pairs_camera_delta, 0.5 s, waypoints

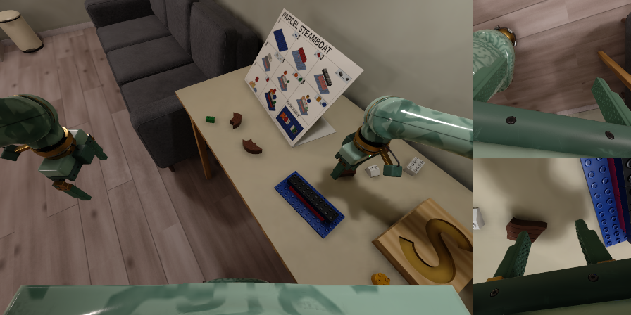R 309 36 581, 0 57 82, -90 37 -25, 58. L -374 46 531, -1 55 83, -1 -83 55, 110. Base. Head 0 56. Camera 579, 0 -56 -83

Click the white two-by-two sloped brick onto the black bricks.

R: position x=+126 y=-10 z=+41 rotation rx=+0.1 ry=+6.7 rz=+9.1 | L: position x=+0 y=+0 z=+0 | base forward=+0 left=+0 turn_left=+0.0
